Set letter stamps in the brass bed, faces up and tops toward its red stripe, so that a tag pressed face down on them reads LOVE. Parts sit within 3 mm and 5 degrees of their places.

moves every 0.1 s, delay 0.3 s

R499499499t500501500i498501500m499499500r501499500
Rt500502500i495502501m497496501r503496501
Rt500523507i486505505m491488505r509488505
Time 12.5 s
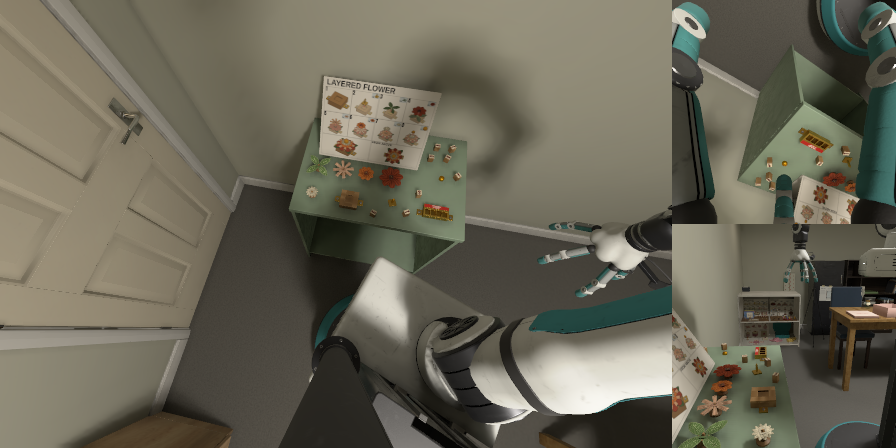C569 R654668293500600500414500552158t500410647i585472647m553573647r447573647l415472647e590535257

R500499499t500523506i486505504m491488504r509488504
Rt500523505i486504503m491488503r509488503
Rt500520502i486504502m491488502r509488502
Rt500516501i486504502m491488502r509488502
Rt500512500i486505501m491488501r509488501
Rt500507499i486505500m491488500r509488500
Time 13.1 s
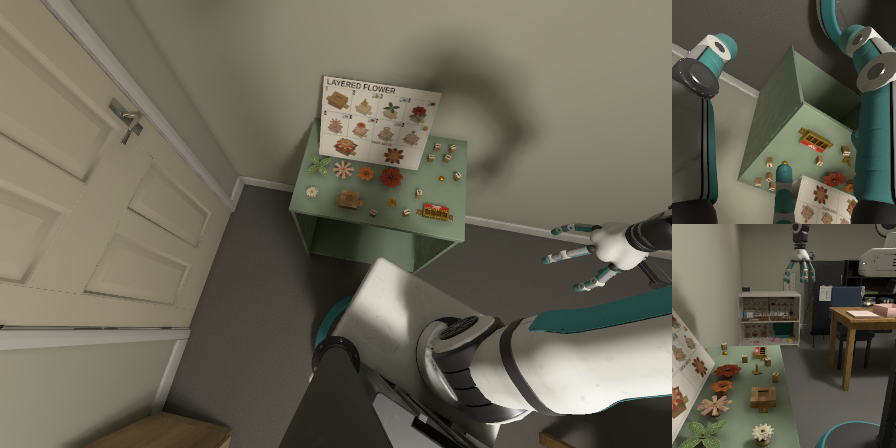C569 R654668293500600500414500552126t500434653i570478651m543560651r457560651l415472647e590535257

Rt500506498i486505499m491488499r509488499
Rt500506498i486505499m491488499r509488499
Rt500508497i486504498m492488498r508488498
Rt500508496i486504497m492489498r508489498
Rt500508496i486504497m493490498r507490498
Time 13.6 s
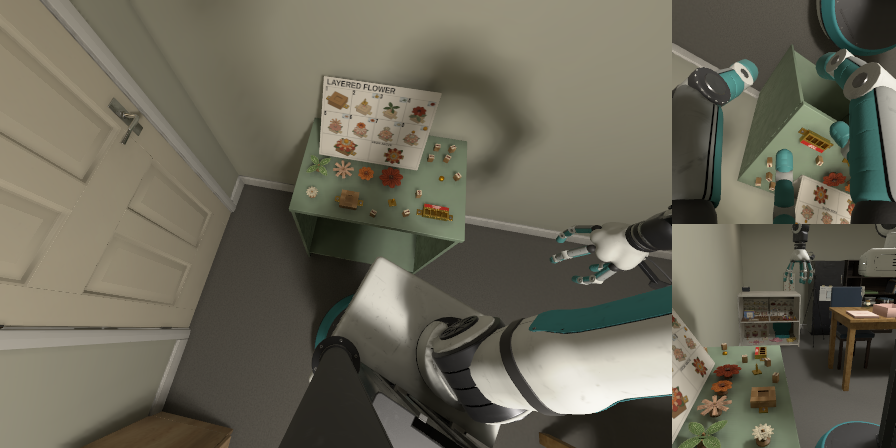C569 R654668293500600500414500552083t500454653i549484652m530541652r470541652l415472647e590535257

Rt500506497i487504496m494491498r506491498
Rt500503498i487504495m494491498r506491498
R499499498i487504495m494492498r506492498
Ri488504494m494492498r506492498
Ri488504493
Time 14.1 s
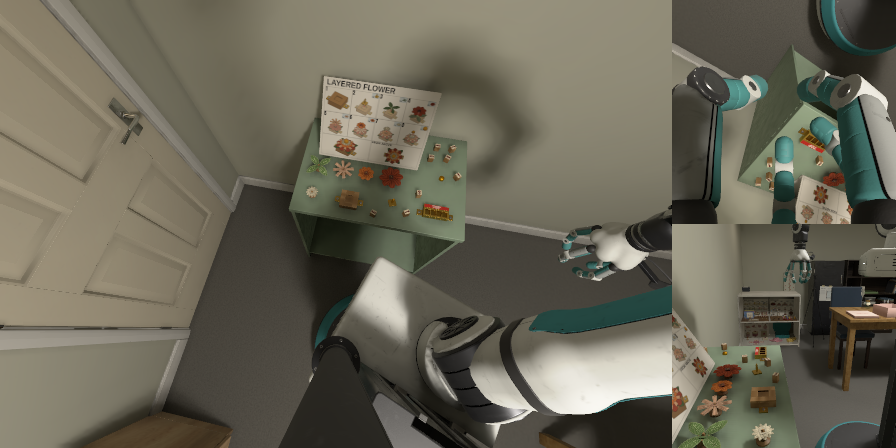C569 R654668293500600500414500552048t500466648i528491648m518525650r482525650l415472647e590535257

Ri488504493m498497499r502497499
Ri489504492
Ri489504492l500500499
Ri490503491l514505504
Ri490503491
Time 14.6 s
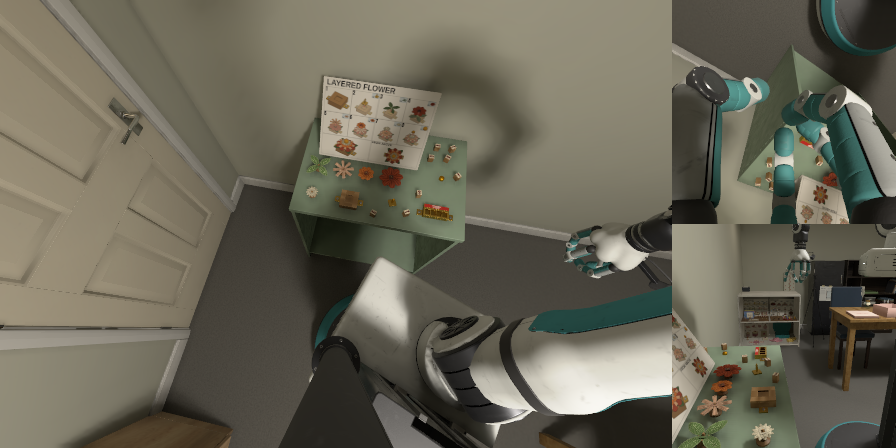C569 R654668293500600500414500552031t500467647i509497639m511515647r489515647l415472647e590535257

Ri491503490l514505504
Ri491503490l514505503
Ri492503490l514504502
Ri493502489l514504501
Ri493502489l514504501
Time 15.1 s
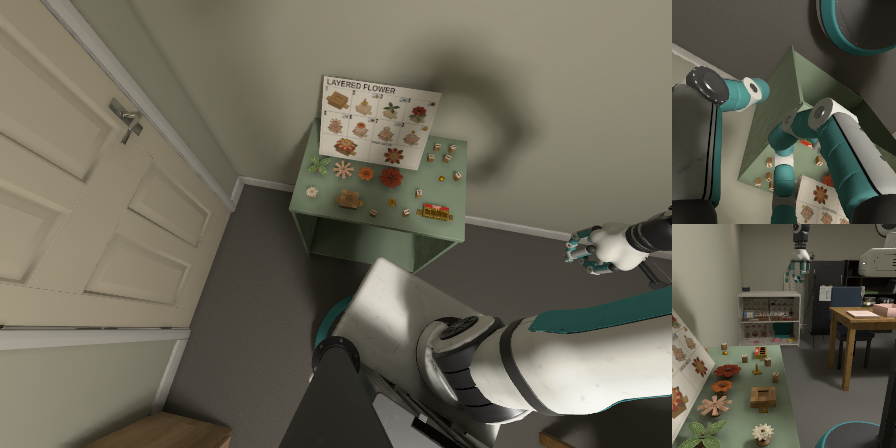C569 R654668293500600500414500552030t500467647i493502626m511515647r489515647l428477650e590535257

Ri494502489l514505500
Ri495502490l514505499
Ri497501492l514505499
Ri499500494l514504498
Ri500500495l514504497
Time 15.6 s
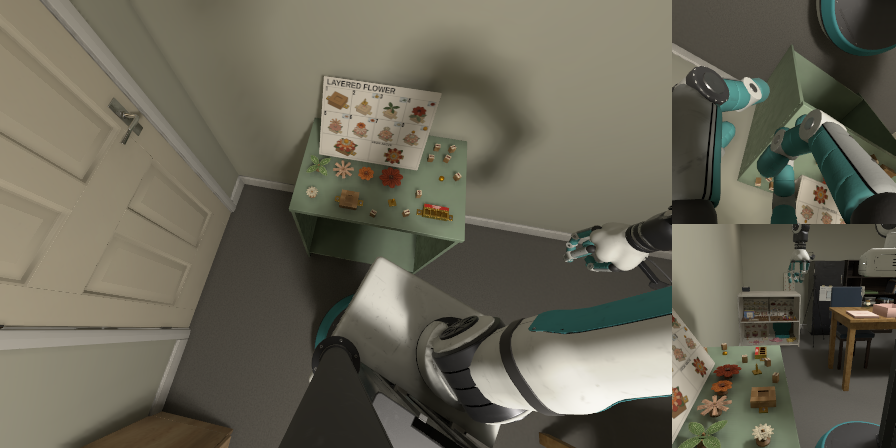C569 R654668293500600500414500552030t500467646i482506609m511515647r489515647l449483653e590535257

Ri500500495l514504496 B501501500
Ri500500495l513504496 B507508500
Ri501500495l513504495 B517520500
Ri501500496l513504494 B526530501
Rl512504494 B530534501
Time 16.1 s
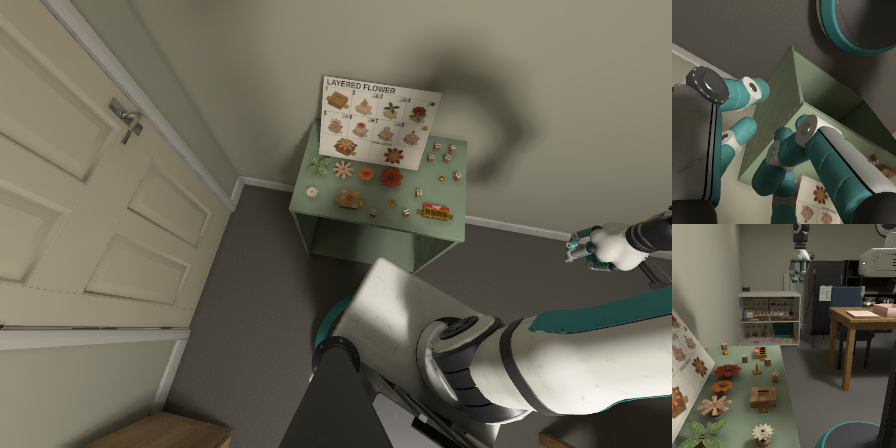C569 R654668293500600500414500552030t500467646i479507599m511515647r489515647l470490649e590535257

Rl512504493 B528531500
Rl511504493 B519521500
Rl511504492 B508509500
Rl510504492
Rl510503491
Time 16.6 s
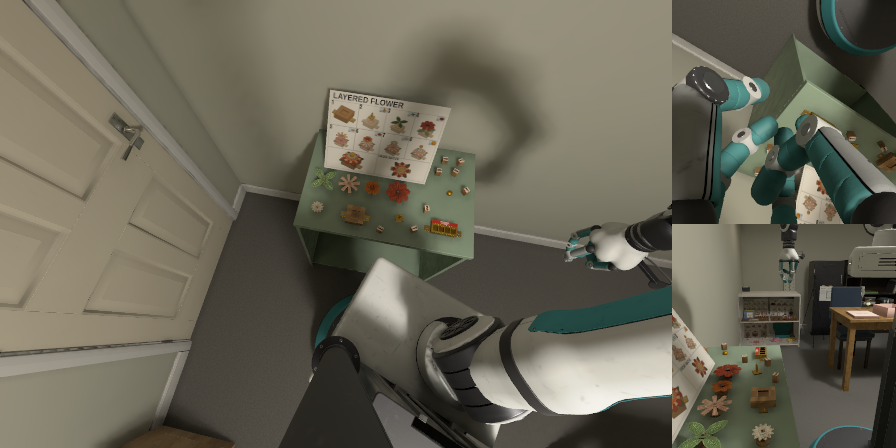C569 R654668293500600499414500551030t500467646i480507593m511515647r489515647l489496641e591535256

Rl509503492
R499500503l508503493
Rl507502494
Rl507502494
hold
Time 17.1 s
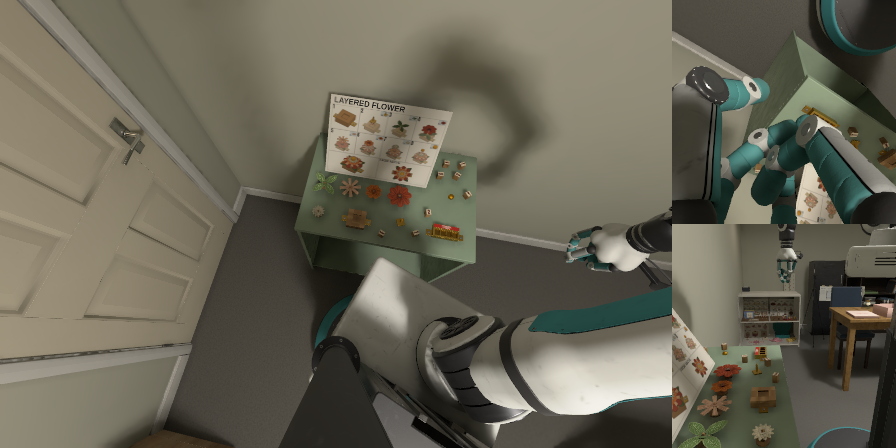C569 R654668293500600500414500552030t500467646i480507593m511515647r489515647l505502628e590535258

hold
hold
hold
R499502499e500503500
R499508499e500508500
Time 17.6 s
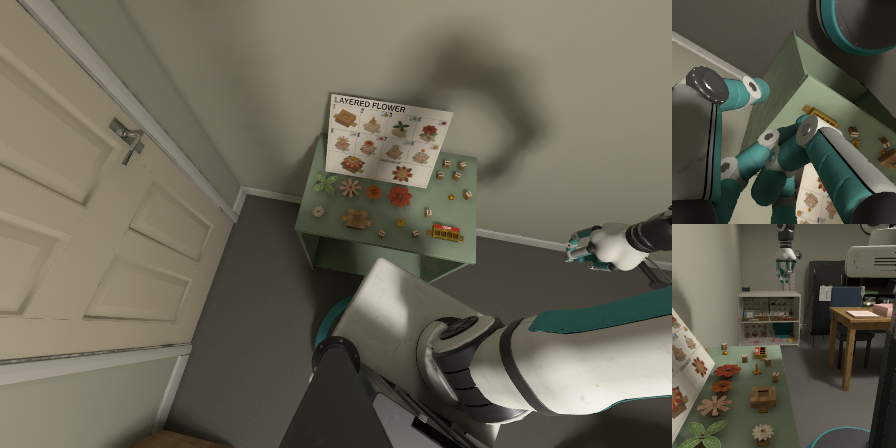C569 R654668293500600500414500552030t500467646i480507593m511515647r489515647l513504622e590535257

R499514499e500514500
R500518499e500519500
R500522499e501522501
R500526499e503523502
R499524499e502522501
R499520499e500521500
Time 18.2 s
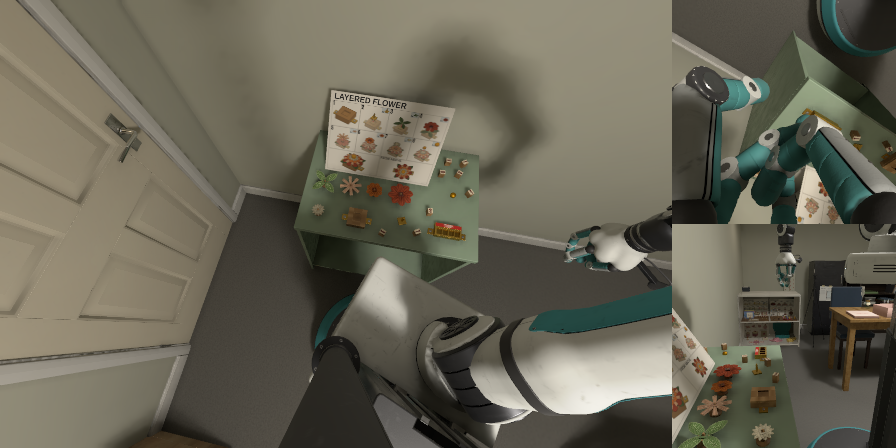C569 R654669293500600500414500552030t500467646i480507593m511515647r489515647l513504622e590535257

R499519499e499520500
R500520499e500521500
R500521499e500521500
R499519499e499521500
R499519499e499520500
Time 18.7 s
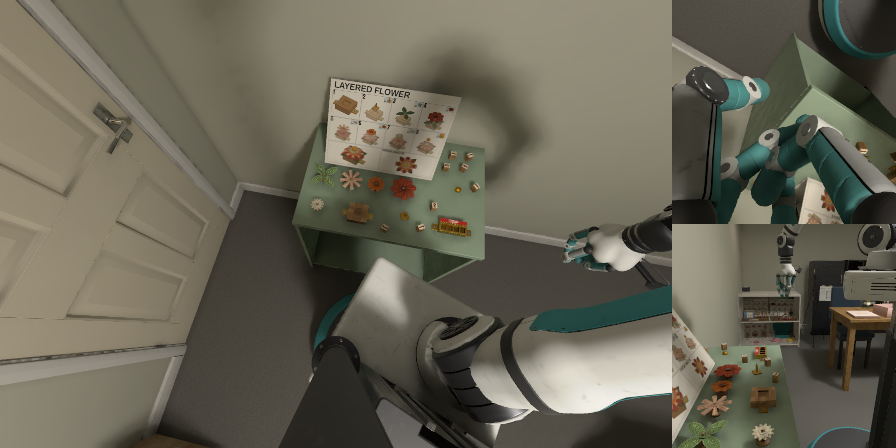C569 R654670293500600500414500552030t500467646i480507593m511515647r489515647l513504622e591535257

R499520499e500520500
R500519499e500520500
R500518499e499520500
R500520499e500521500
R499520499e500521500
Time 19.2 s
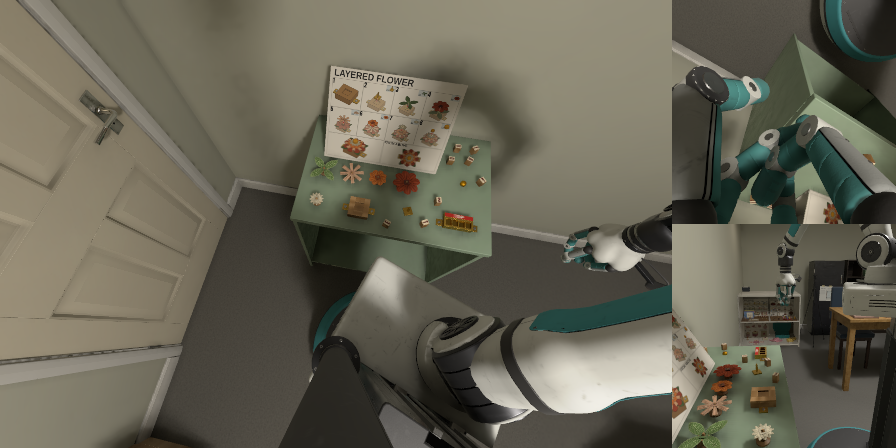C569 R654670293500600500414500552030t500467646i480507593m511515647r489515647l513504622e591535258

R499519499e499520500
R499519499e499520500
R500520499e500521500
R500518499e499521499
R500514499e496519498
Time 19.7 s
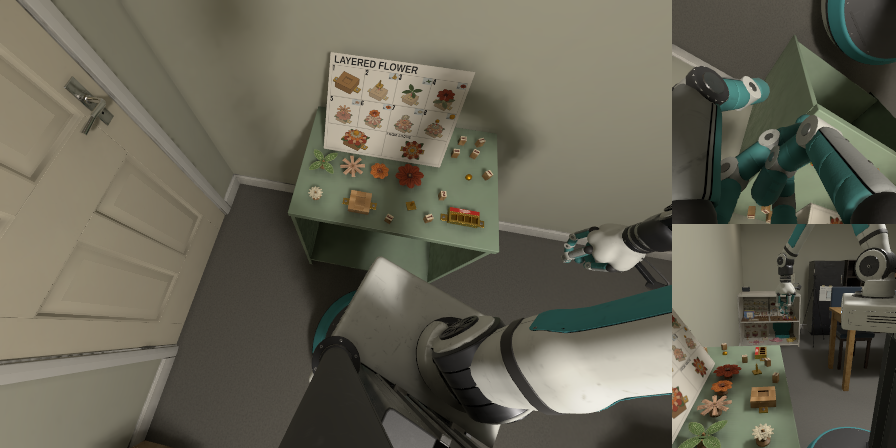C569 R654670293500600500414500552030t500467646i480507593m511515647r489515647l513504622e591535257

R499509499e497513498
hold
hold
hold
hold
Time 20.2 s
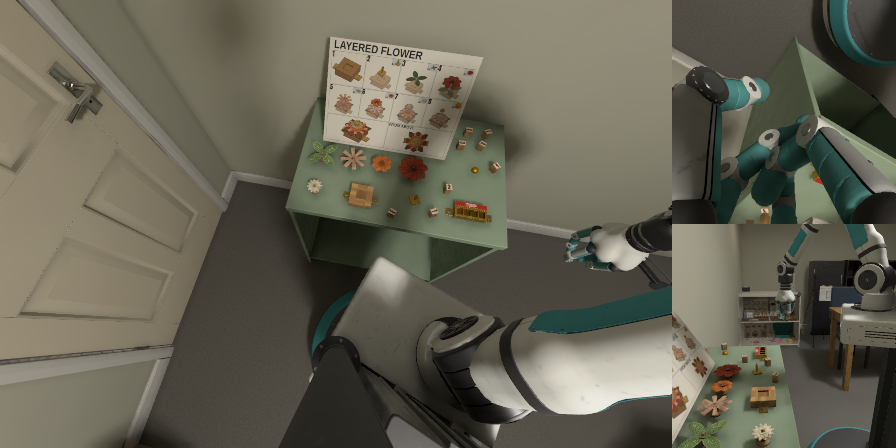C569 R654668293500600500414500552030t500467646i480507593m511515647r489515647l513504622e590535257

hold
R498500508500498500500
R496501518500496500500
R494503531500493500500
R491504541500491500500
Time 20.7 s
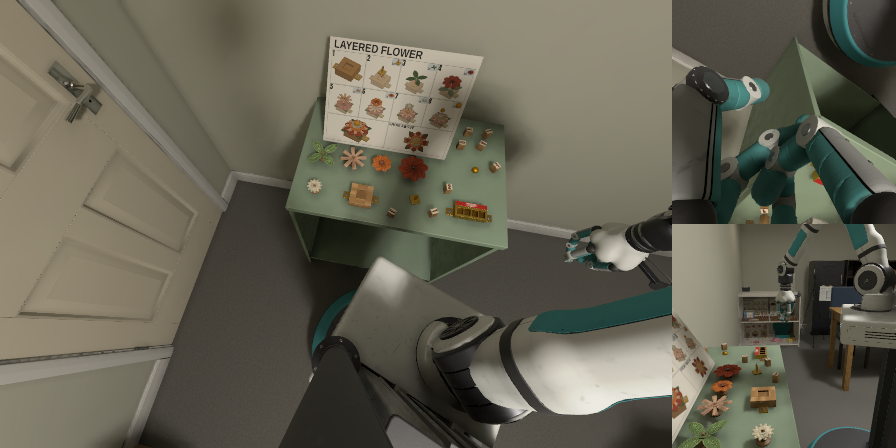C569 R653668293500600500414500551030t500467647i480507593m511515647r489515647l513504622e590535257

R489504550500489500500
R488504555501488500500
R489504556501487500500
R489504556501487500500
R488504555501488500500
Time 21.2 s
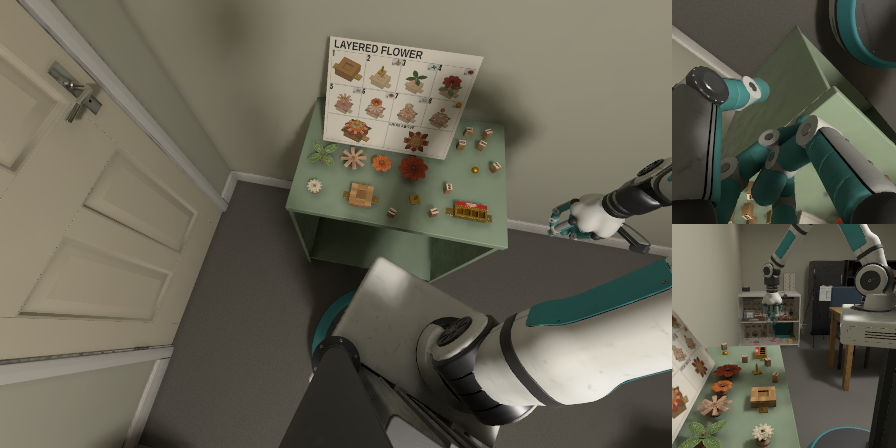C569 R649670315500600499407500537030t500467647i480507593m511515647r489515647l513504622e591538266

R488504556501488500500
R488504556501488500500
R488504556501488500500
R489504555501487500500
R489503555501487500500
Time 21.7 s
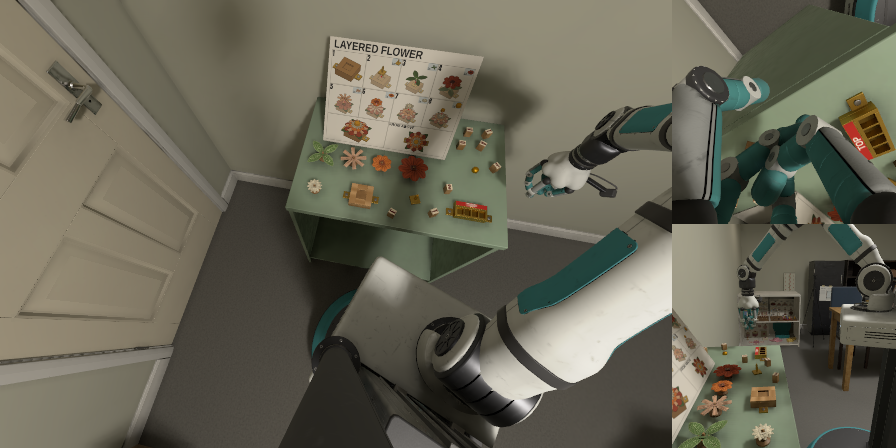C569 R643673346500600499401500514030t500467647i480507593m511515647r489515647l513504622e593546281

R489503555501488500500
R488503556501488500500
R488503556501488500500
R489503554501488500500
R491504549501489500500
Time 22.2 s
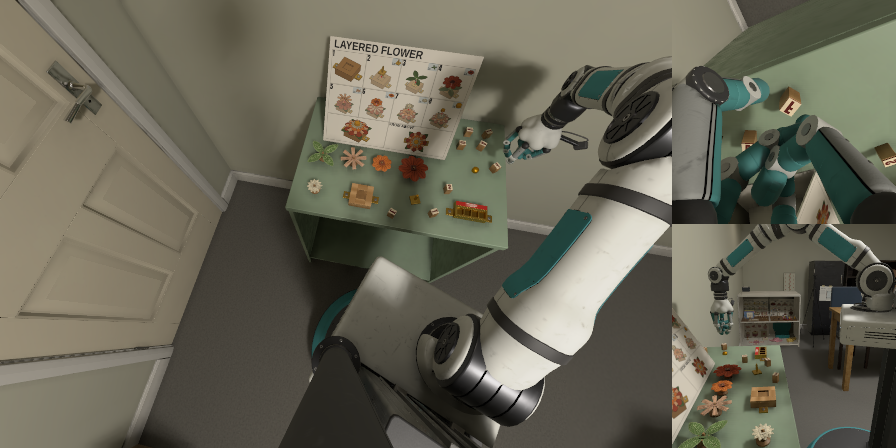C569 R636675376500600499400500491030t500467647i480507593m511515647r489515647l513504622e592560298

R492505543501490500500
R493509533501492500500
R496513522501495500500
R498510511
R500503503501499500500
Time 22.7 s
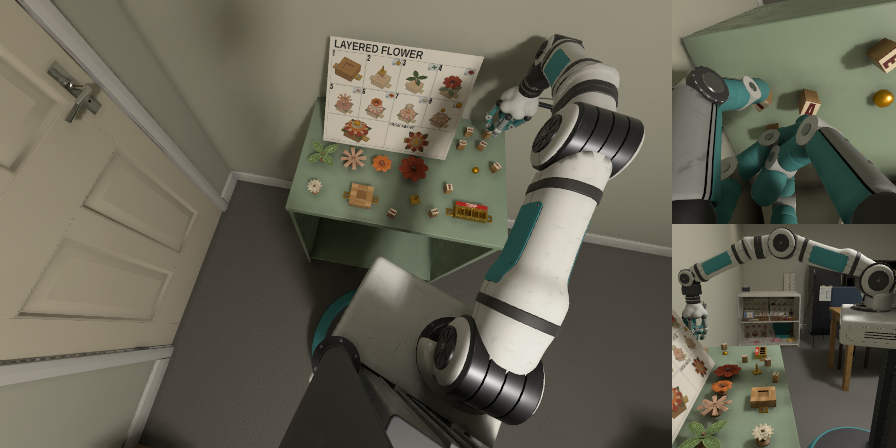C569 R631678403500600499404500470030t500467647i480507593m511515647r489515647l513504622e591584313

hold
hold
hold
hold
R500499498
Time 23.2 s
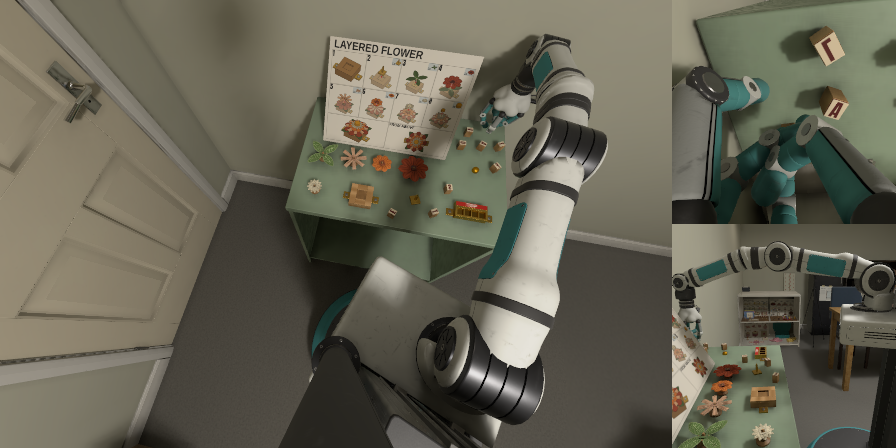C569 R630681408500600500406500467030t500467647i480507593m511515647r489515647l513504622e591595316

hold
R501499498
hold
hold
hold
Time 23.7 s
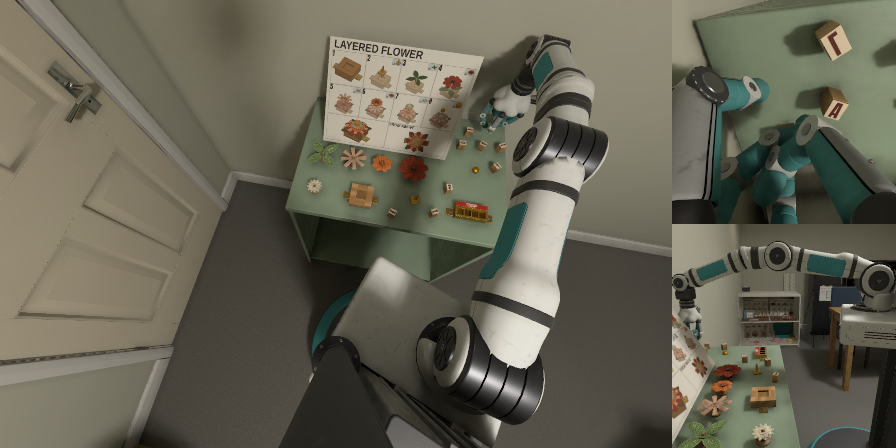C569 R630682408500600500406500467030t500467647i480507593m511515647r489515647l513504622e591594316

R503496491
R508494482
R514494473
R517498468
R515501471
R510502479
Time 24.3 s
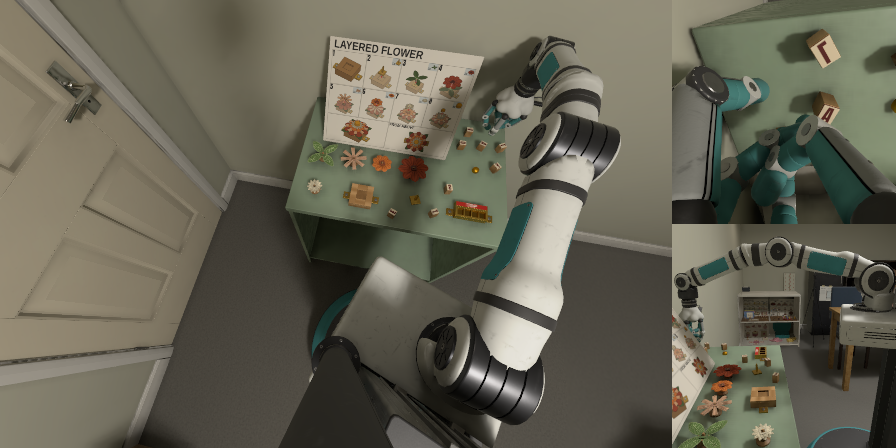C569 R632681404500600500406500467030t500467647i480507593m511515647r489515647l513504622e592589314

R505501489
hold
hold
R500499499500501500500
hold
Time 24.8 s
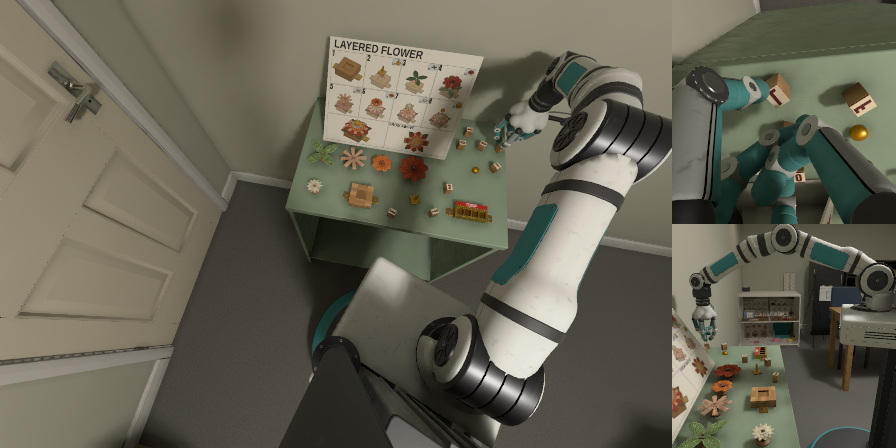C569 R638681393500600500406500467030t500467647i480507593m511515647r489515647l513504622e594579309

hold
R500508500500499501500
R500517501
R500518500
R500511500
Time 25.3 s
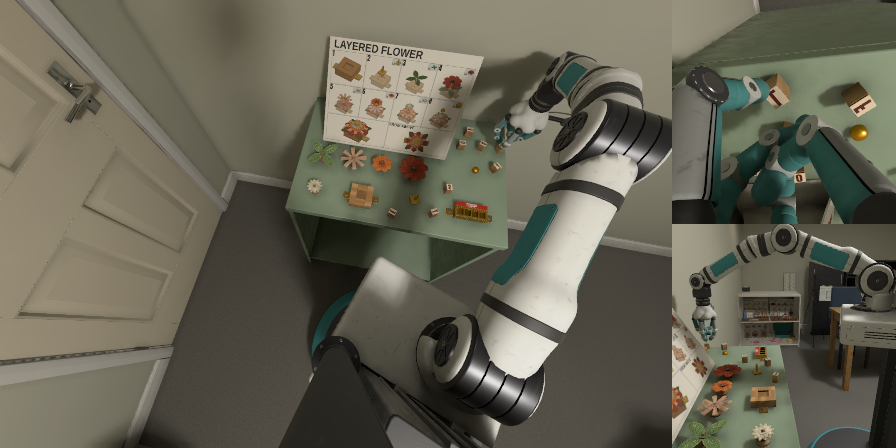C569 R638681393500600500405500468030t500467647i480507593m511515647r489515647l513504622e594579309

R500506499
R500503499
hold
R500500498
hold
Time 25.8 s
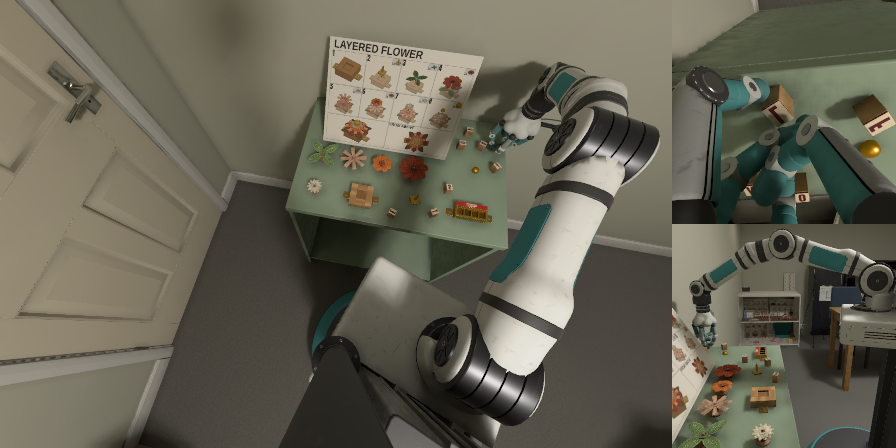C569 R638689393499600500406499467030t500467647i480507593m511515647r489515647l513504622e595584311

hold
Rt500508500m497496500r503496500
hold
Rm497496500r503496500
Rm496495498r504495498
Rt500501500m496494497r504494497
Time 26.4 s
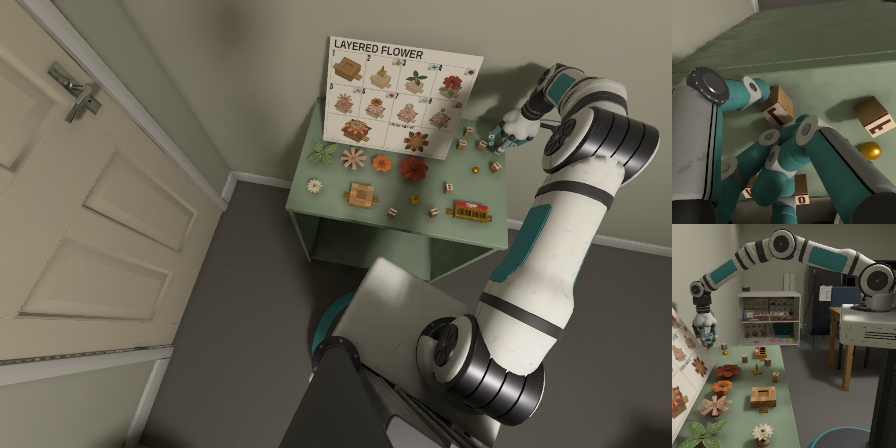C569 R638689393499600500406499467028t500469647i480507593m510514647r490514647l513504622e595584311

Rt500504499m496494497r504494497
Rt500508496m496494497r505494497
Rt500510496m495495497
Rt500510496
Rt500510495m495494496r504494496
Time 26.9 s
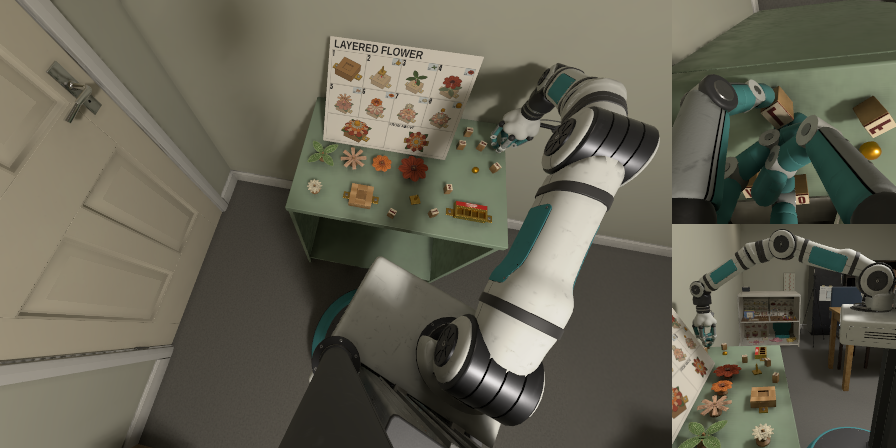C569 R638689393499600500406499467016t500473647i480507593m507508646r493508646l513504622e595584311

hold
hold
R500491499
R500482498500501500500
R498473493500506500500
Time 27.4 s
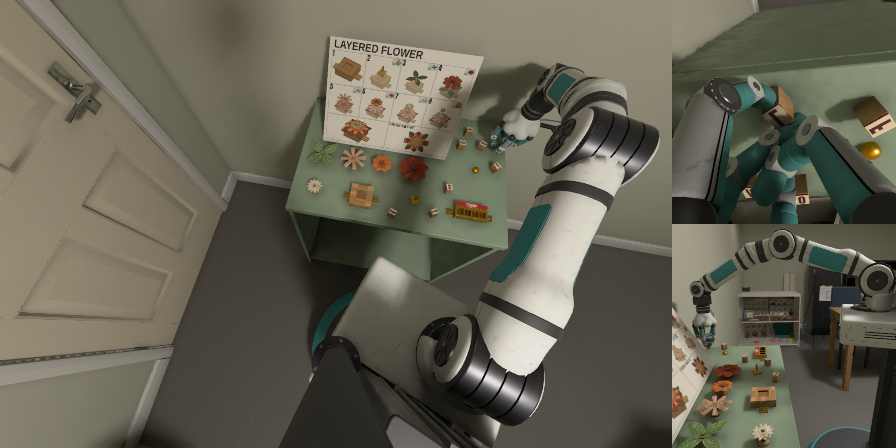C569 R638689393499600500406499467015t500475647i480507593m507509647r493509647l513504622e595584311

R495470487499512501500
R492473478499520502500
R489482471499528502500
R487490465498534502500
R486496462497537503500
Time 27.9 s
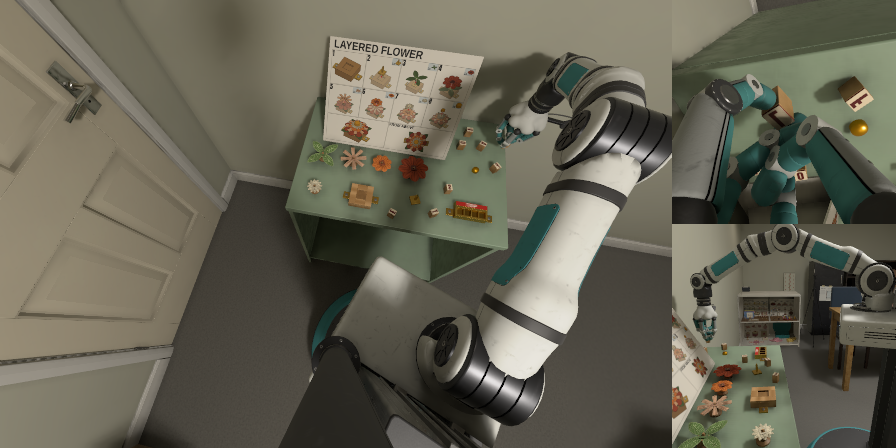C569 R637680391499600500403499476015t500475646i480507593m506509647r493509647l513504622e594576308

R485499461497539503500
R485499461496539502500
R485499461496538502500
R485499462496538502500
R485499461495538502500
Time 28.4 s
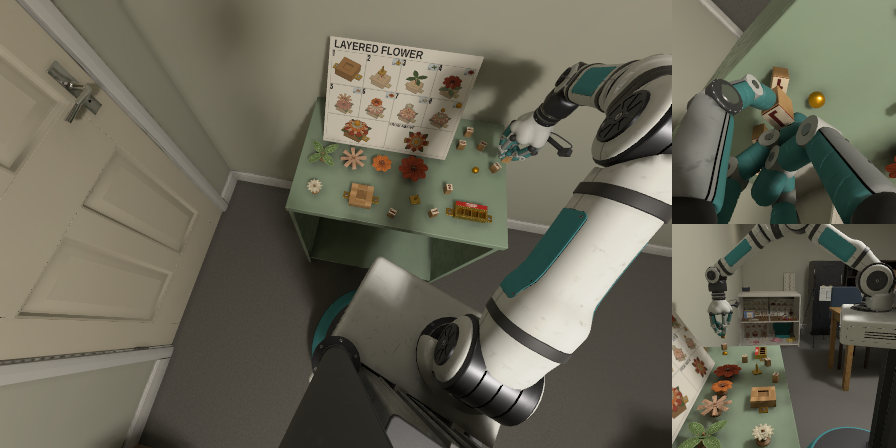C569 R630675373494600498408495538015t500475646i480507593m506509647r493509647l513504622e591559298

R485499461495538502500
R485499461495538502500
R485499462494538502500
R487501464494535502500
R488503468495531501500
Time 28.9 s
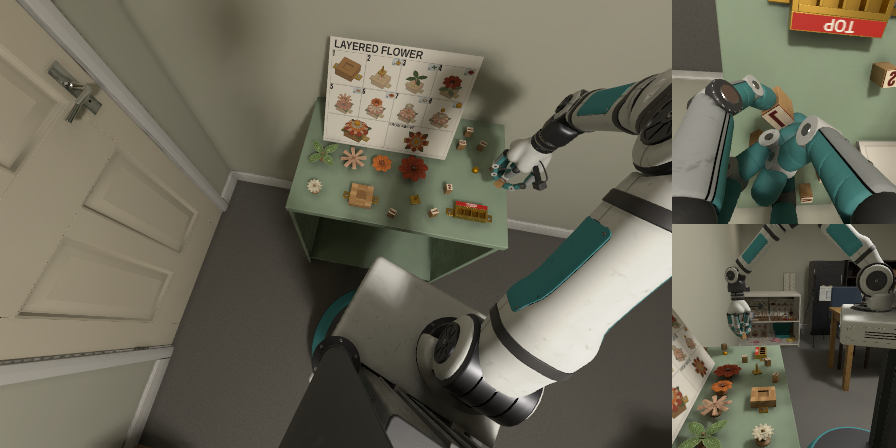C569 R621675352489599497456498590015t500476646i480507593m506509647r493509647l513504622e587548287

R491508477496523501500
R494512485497515501500
R498509492498507501500
R499503496499502500500
hold
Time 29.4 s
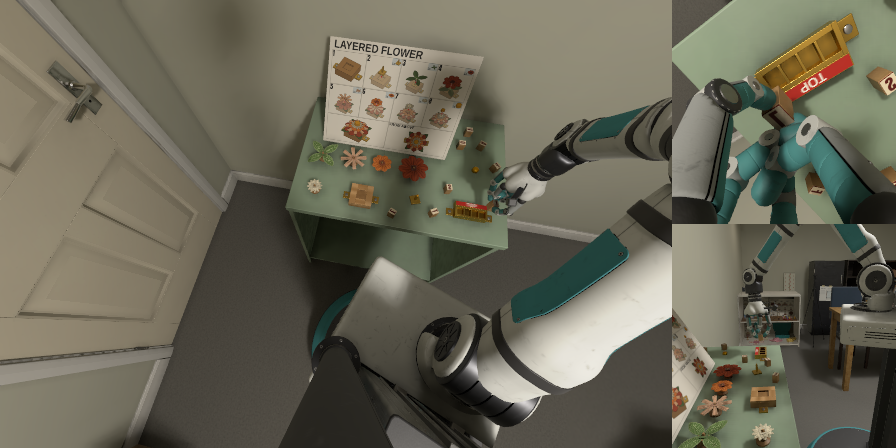C569 R615677335485599496514506599015t500476646i480507593m506509647r493509647l513504622e585541279

hold
hold
hold
R501499500
hold
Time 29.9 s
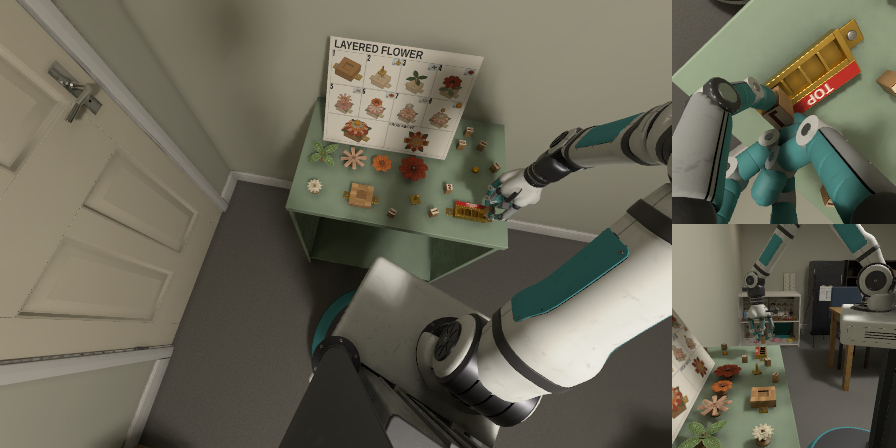C569 R614679333484599495521508597015t500476646i480507593m506509647r493509647l513504622e585542280

hold
hold
hold
R499504500501499500500
R499509501
R499510501501499500500
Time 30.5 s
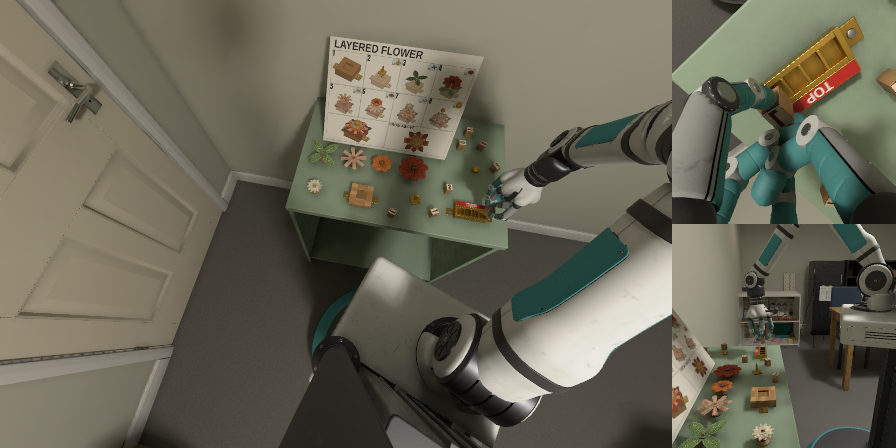C569 R614679334484599495521508597015t500475646i480507593m506509647r493509647l513504622e585542280

R500508500
R500505499
R500503499
R501502499
R502501500
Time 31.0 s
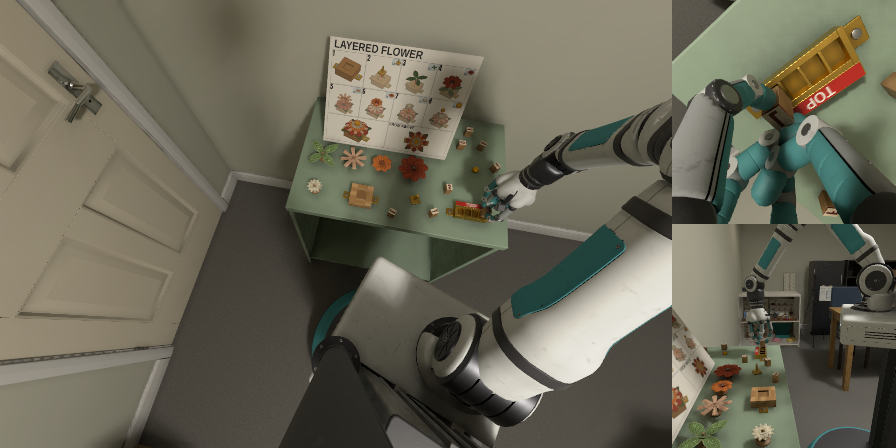C569 R613684334484599496519507598015t500475646i480507593m506509647r493509647l513504622e587544282

R501501499502500496500
R498502498505500493500
R496502497506500491500
R496503497506500491500
R497504497505500492500
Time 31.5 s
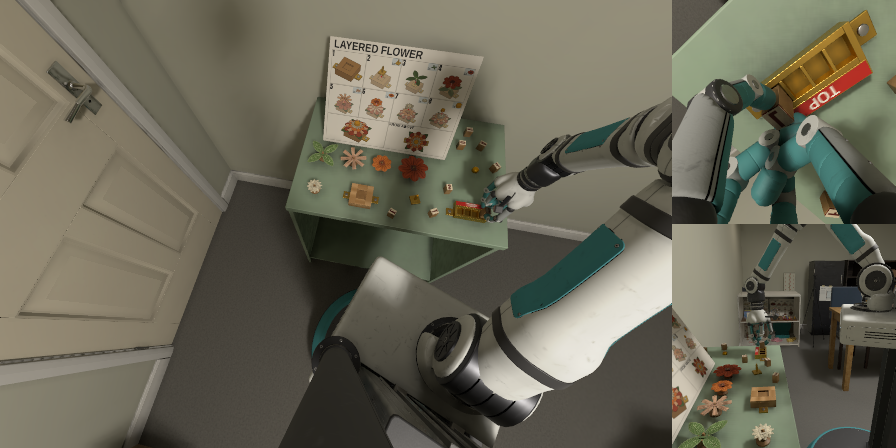C569 R614685334488599498519505598015t500475646i480507593m506509647r493509647l513504622e586544282

R499504497503500494500
R499502498
hold
hold
hold
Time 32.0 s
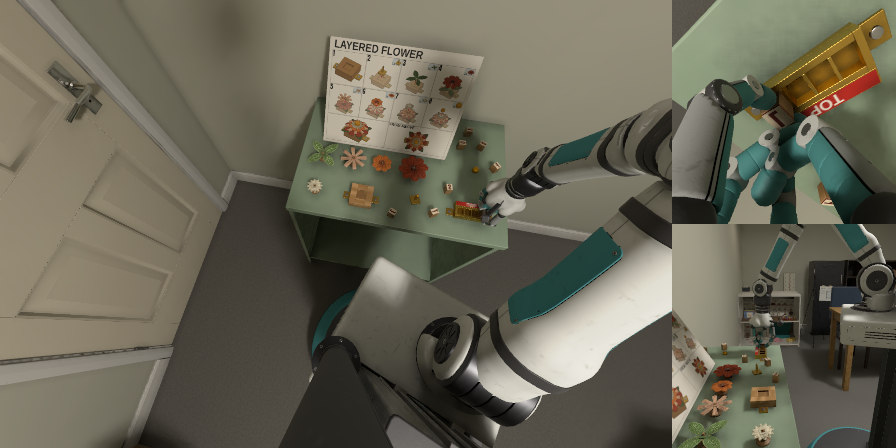C569 R613687334501600506519494598015t500476646i480507593m506509647r493509647l513504622e582541280

hold
Rt500492500m503504500r497504500
hold
Rt500492500
R500499499501500500500t500492500m503504500r497504500
Rt500498499
Rt500502498r499502500
